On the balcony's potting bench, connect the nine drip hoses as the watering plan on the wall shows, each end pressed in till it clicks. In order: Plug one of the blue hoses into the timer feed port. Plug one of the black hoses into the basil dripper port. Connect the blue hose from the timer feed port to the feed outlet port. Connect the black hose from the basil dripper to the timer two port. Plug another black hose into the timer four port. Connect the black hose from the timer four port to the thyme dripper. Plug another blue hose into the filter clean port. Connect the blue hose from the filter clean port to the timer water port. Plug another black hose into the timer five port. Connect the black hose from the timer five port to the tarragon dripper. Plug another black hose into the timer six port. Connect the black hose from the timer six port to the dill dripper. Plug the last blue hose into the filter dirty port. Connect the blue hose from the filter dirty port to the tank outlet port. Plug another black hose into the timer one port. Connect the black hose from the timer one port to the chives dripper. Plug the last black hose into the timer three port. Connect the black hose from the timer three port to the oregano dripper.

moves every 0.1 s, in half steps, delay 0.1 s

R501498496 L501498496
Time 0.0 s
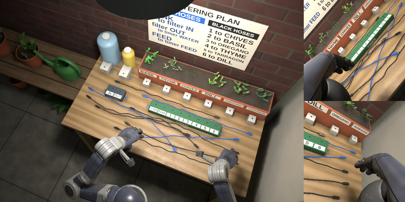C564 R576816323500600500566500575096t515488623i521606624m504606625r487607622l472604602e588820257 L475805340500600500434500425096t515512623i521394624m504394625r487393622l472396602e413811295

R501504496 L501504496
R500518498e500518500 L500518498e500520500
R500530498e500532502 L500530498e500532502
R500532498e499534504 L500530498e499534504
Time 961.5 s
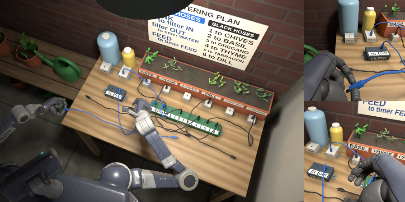C564 R470810388449583521540502592028t515525625i524568625m506568626r490540566l478539560e533808302 L382828395560579487481499402001t518465606i518442607m507455563r490457556l478458551e289803324

R396510517505498517500 L464486525498516488500
R394510518507498517500 L474502526496518487500t500495498i501507496
R396510517507498517500e468518576 L486516524496518489500
R396512517505496517500e462518575 L499528522498516490500
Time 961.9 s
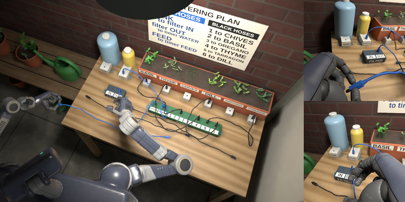C564 R446812392438575523538503592028t515525625i524568625m506568626r490540566l478539560e528812318 L375826401565573478469499405001t518465606i518443607m507455563r490457556l478458551e290808324

R396512517505498517500e454524576 L509540520498516488500
R396510517507498519500e447526571 L513548518496516487500
R396510517507498519500e442528564 L516548515496514489500
R398512517507498517500e434530559 L516540513497512491500
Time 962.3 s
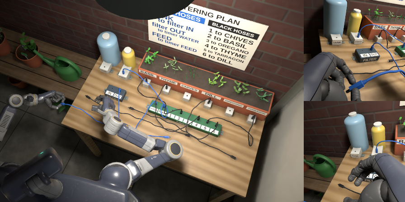C564 R423814396428564525535504593028t515525625i524568625m506568626r490540566l478539560e518816335 L377835405568566467457500410001t518465606i518443607m507455563r490457556l478458551e296816329

R399512515507498517500e429532552 L511524506
R401514515505498517500e428530546
R411518515504498513500e434526536 L501498496502500500500
R427526515505500509500e444524524
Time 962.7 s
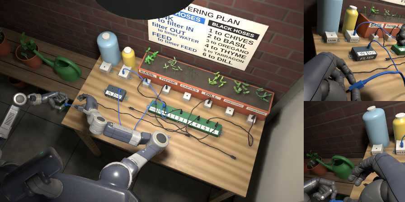C564 R400817400420554526533504594028t515525625i524568625m506568626r490540566l478539560e503823347 L379840407568564464453500412001t518465606i518443607m507455563r490457556l478458551e300820332

R445530516503500505500 L500498498
R457532514
R466532513
R470528510
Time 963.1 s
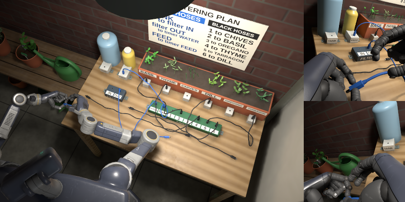C564 R387824403418551526533504594028t515525625i524568625m506568626r490540566l478539560e492827351 L378840407568564464453501412001t518465606i518443607m507455563r490457556l478458551e300820331

R483516505
R496504499
hold
hold
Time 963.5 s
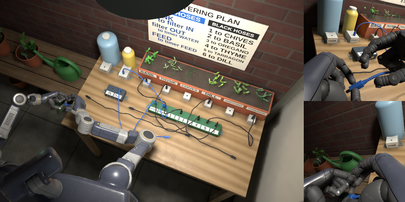C564 R384827405418551526533504594028t515525625i524568625m506568626r490540566l478539560e488829351 L378840407568564464453501412001t518465606i518443607m507455563r490457556l478458551e300820331

hold
hold
R504498499 L502498498
L502496500
R505498497
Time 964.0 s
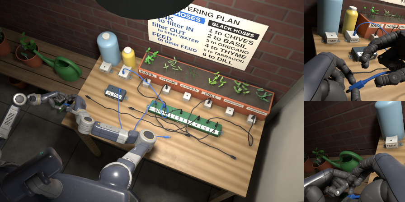C564 R384827405418551526533504594028t515525625i524568625m506568626r490540566l478539560e488829351 L379840407568564464453501412001t518465606i518443607m507455563r490457556l478458551e300820331

L502498498
hold
hold
R520498499e519494495 L521498497
R540498500e537496483 L543498498
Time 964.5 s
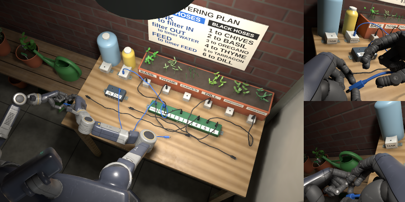C564 R384827405418551526533504594028t515525625i524568625m506568626r490540566l478539560e489829351 L379840407568564464453501412001t518465606i518443607m507455563r490457556l478458551e300820332

R553498500e542500474 L553498498
R555500498e543502470 L555498498
R549500497e539500472 L547498499
R537498498 L536498500
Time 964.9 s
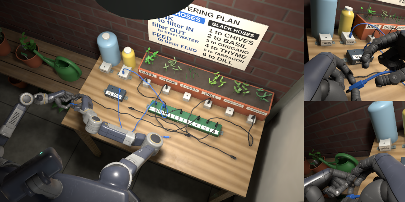C564 R394827405418551527533504594028t515525625i524568625m506568626r490540566l478539560e497829346 L389839407568564464453501412001t518465606i518443607m507455563r490457556l478458551e303820336

R520498499 L523498497
hold
L500500498
hold
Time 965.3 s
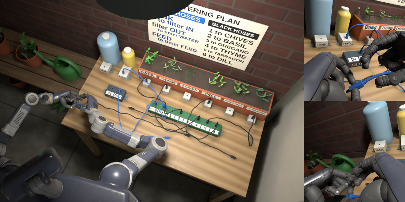C564 R400827405418551526533504594028t515525625i524568625m506568626r490540566l478539560e502829342 L394839407568564464453501412001t518465606i518443607m507455563r490457556l478458551e304819338

hold
hold
hold
R500500498t500502500i500499500m500498500
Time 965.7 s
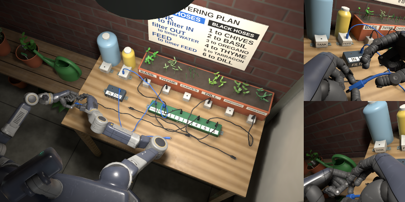C564 R400827405418551526533504594028t515525625i524568625m506568626r490540566l478539560e502829342 L394840407568564464453501412001t518465606i518443607m507455563r490457556l478458551e304820338

R496514497503502505500t501504499i500498500m500498499
R494528497507504507500t501506499i499497500m500497499r500500498l501500498
R494532497507506507500t500502500i500499500r500500501l501500500
R492528497507504507500t500503499i500499499m500498499r500500499l500500499e486534470
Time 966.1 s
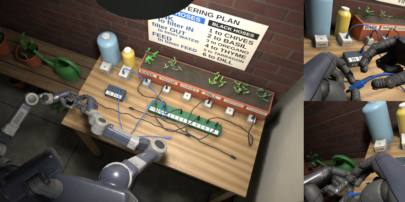C564 R399831406417548530535502594022t515529624i523566625m506565625r490540565l479539559e499836337 L394840407568564464453501412001t518465606i518443607m507455563r490457556l478458551e304820338

R495518495505502505500t500498500i500499500m500501500r500500501l500500501e493518483
Rt500503500i500497500m500499500r500500499l500500499
Rt500502500i500498500r500500498l500501498
Rr500500497
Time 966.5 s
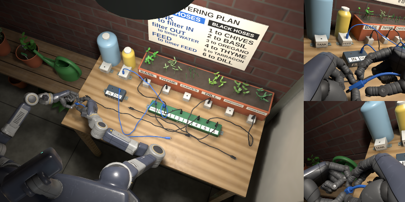C564 R398834405416544532536501593019t515530624i524564625m506565625r490540565l479539559e499838335 L394840407568564464453501412001t518465606i518443607m507455563r490457556l478458551e304820338

Rt500502500i500497500m500497500r500500502l500500502
Rt500503501i500496501m500496501
hold
Rt499504500i500495500m500496500
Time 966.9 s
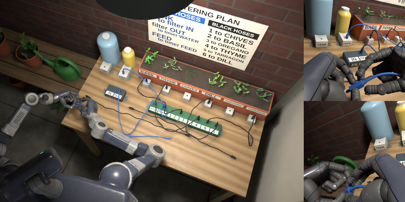C564 R398834405416544532536501593014t515533624i524562625m506562625r490540565l478539559e499838335 L394840407568564464453501412001t518465606i518443607m507455563r490457556l478458551e304820338

Rt499505500i500493500m500495500
Rt500505500i500493500m500495500
Rt500500499i500493500m500495500
Rt500504499i499497499m500499499l501500499
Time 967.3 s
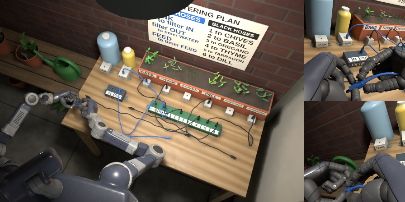C564 R398834405416544532536501593006t515536625i524556626m506557626r490540566l478539560e499838335 L394840407568564464453501412001t518465606i518443607m507455563r490457556l478458551e304820338

Rt501509497i499497498m500498498r500500497l501500497
R500500498
Rt501508498i499497499m500497499r500500497l500500497
Rr500500497l500500498
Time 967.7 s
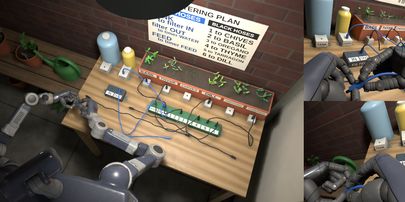C564 R398834405416544532536500593002t515538624i524553625m506556625r490540564l479539558e499838335 L394840407568564464453501412001t517465606i518443607m507455563r490457556l478458551e304820338

Ri499496499r500500497l500500498
Rr500500497l500501498
hold
Lt501496498i501505497
Rr500501499l500501499 Lt500499499i500502499
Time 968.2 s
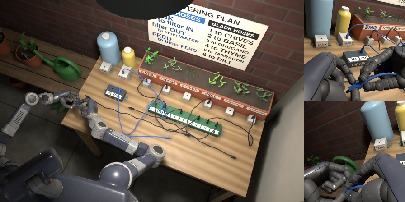C564 R398834405416544532536500593001t515538624i523552626m506556625r490540560l479540554e499838335 L394840407568564464453501412001t517465606i518443607m507455563r490457556l478458551e304820338

Lt500501500i500499500
Rt500506498r499502499 Lt500502500i500498500
Ri500498499 Lt500504501i499496500
Lt500505500i499495500
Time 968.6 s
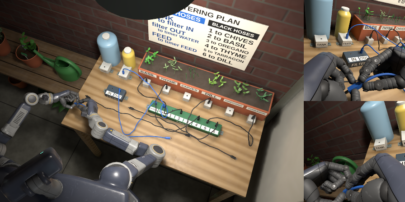C564 R398835405416544532536501593000t515539624i523551625m506556626r490542559l478541553e499838335 L394839407568564464453501412004t517467606i518441607m507455563r490457556l478458551e304820338

Rr500500501 Lt499512500i498488500m500501505r500500503l501502502
Rt501504499l501499501 Lt499513501i498486500m500502507r500501504l501503503
Lm500502508r500502507l501502506
Lt500504500m500500506r500501504
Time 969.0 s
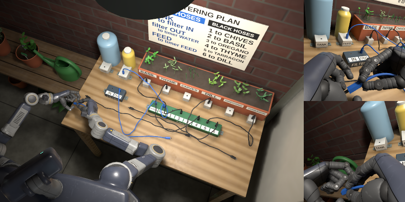C564 R398834405416544532536501593000t515540624i524551625m506556626r490542559l478541554e499838335 L394839407568564464453501412023t516480607i517428608m507457568r490458559l479461553e304820338

Rr500500501 Lm500499504r500500504l500500503
Lm500499503r500500502l500500502
Lr500500502l500500502
Lr500500502
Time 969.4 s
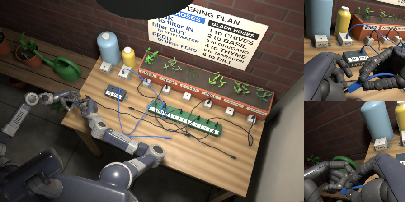C564 R398834405416544532536501593000t515540624i524551625m506556626r490542560l479540554e499838335 L394840407568564464453501412026t517482607i516425608m507456574r490459564l479461558e304820338

L498498498
R500496498 L487492504r500501501
R500494498 L474486512
R502494500498500498500 L467484515504498503500
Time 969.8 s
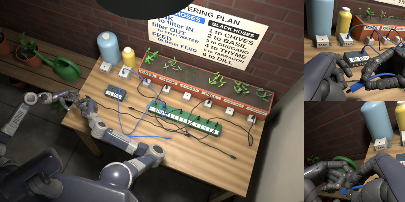C564 R398834405416544532536501593000t515540624i524551625m506556626r490542560l479540554e499838335 L391838409568564464453501412026t517482607i516425608m507456574r490460566l478461559e304819338

R506496503497502495500 L467486515509496505500e488484496
R516498513493504491500 L479494507515496508500
R529496525490506484500 L495502495517494509500
R537494536485508478500 L503508492519494511500
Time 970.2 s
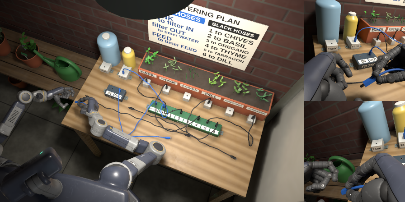C564 R400834408420550532538502592000t515540624i524551625m506556626r490542560l479540554e499835338 L386837411566570472455506411026t517482607i516425608m507456574r490460566l478461559e302817337

R540494543482510473500 L505508493519494511500
R544494545480510471500e502430555 L505508493519492511500
R544494545480512471500e496430552 L503510492519492511500
R544492545482512471500e491436545 L503508490521494511500
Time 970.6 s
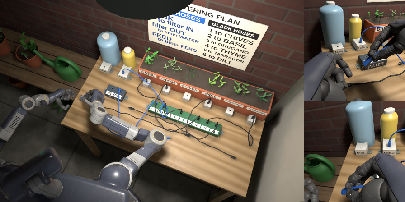C564 R410833418435570529546506589000t515540624i524551625m506556626r490542560l479540554e500822349 L387840410561578485459515410026t517482607i516425608m507456574r490460566l478461559e299817333

R542494545482510471500e484442540 L503508490519494511500
R542494545480510471500e480444537 L503508490519494509500
R544496545480512473500e474444537 L505510493519494509500
R543498547482512471500e469452532 L505510493519492511500e493498491
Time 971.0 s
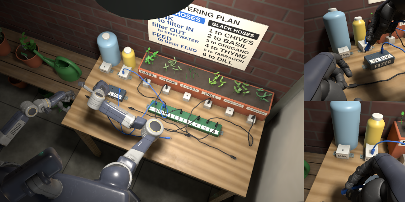C564 R420833428454586523554507584000t515540624i524551625m506556626r490542560l479540554e497809358 L387842410555584500462525411026t517482607i516425608m507456574r490460566l478461559e297817329

R543500547482510471500e463456531 L503510490519492511500e495500491
R542510545482510471500 L505510491519494511500
R542524545482510473500 L505510491519494511500
R538548540484510475500 L503508492519494509500
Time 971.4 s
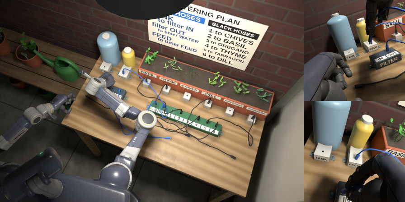C564 R429835439476596512562506578000t515540624i524551625m506556626r490542560l479540554e489799364 L388845409547587515464534413026t517482607i516425608m507456574r490460566l478461559e296818326

R531566533487510478500 L503508492517494509500
R519564519492506487500 L505506493513496508500
R511552508497502493500e484512502 L503504494509496505500
R506528501
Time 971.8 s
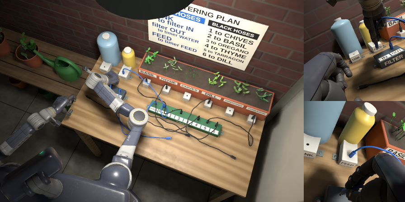C564 R435849445489599504567504574000t515540624i524551625m506556626r490542560l479540554e480800367 L388846408541587527465542416026t517482607i516425608m507456574r490460566l478461559e299826322

L502500498502500502500
hold
hold
hold
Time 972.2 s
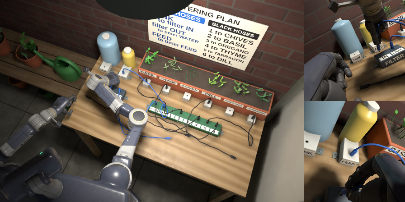C564 R436851445490599504567503574000t515540624i524551625m506556626r490542560l479540554e480801367 L388847408540587528465542416026t517482607i516425608m507456574r490460566l478461559e299827322

R499502496499500496500
R499504496499500492500
R498502498498500490500
R498502498498500490500
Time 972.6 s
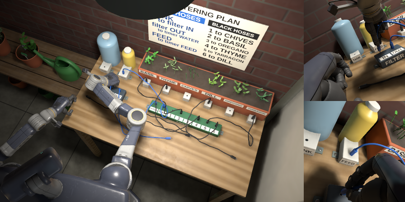C564 R436852445495600503567501574000t515540624i524551625m506556626r490542560l479540554e477800368 L388847408540587528465542416026t517482607i516425608m507456574r490460566l478461559e299827322

R501504496498500490500
R501504496498500490500
hold
R501500496500500498500
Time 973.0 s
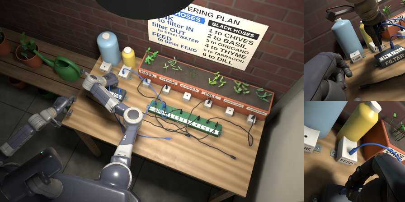C564 R436853445502600502567498574000t515540624i524551625m506556626r490542560l479540554e474800368 L388847408540587528465542416026t517482607i516425608m507456574r490460566l478461559e299827322

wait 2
R502498498
hold
R500500498
R500502498
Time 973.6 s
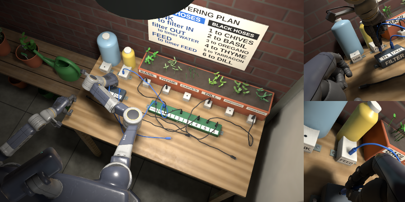C564 R436853445502600502567497574000t515540624i524551625m506556626r490542560l479540554e474800369 L388847408540587528465542416026t517482607i516425608m507456574r490460566l478461559e299827322

R500506498
R500510498
R500508498
R500506498
